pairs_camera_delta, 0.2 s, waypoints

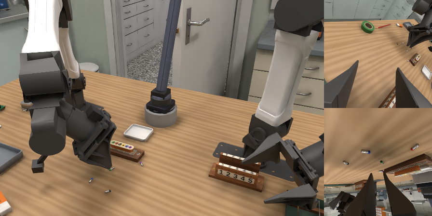R -130 126 627, 65 51 56, -39 -42 82, 21. L 171 126 481, -88 46 10, -30 -72 62, 75. Camera 457, 0 -87 -50

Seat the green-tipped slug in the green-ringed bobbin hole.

R: position x=+2 y=-2 z=+1 rotation rx=+0.1 ry=-1.1 rz=-2.4
